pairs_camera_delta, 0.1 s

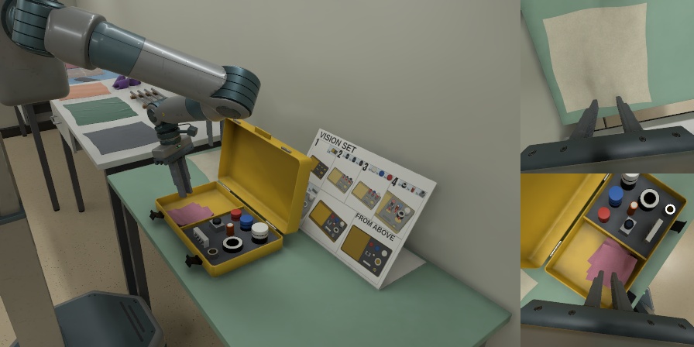R -233 56 1281, 19 91 38, -49 42 -76, 18. L -181 -134 1708, -1 88 47, -87 23 -44, 43. Base. Camera 743, 1 -88 -47

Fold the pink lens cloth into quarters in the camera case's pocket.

R: position x=+2 y=-9 z=+9 rotation rx=+0.7 ry=-0.6 rz=+4.3 | L: position x=+0 y=+0 z=+0 | base forward=+0 left=+0 turn_left=+0.0
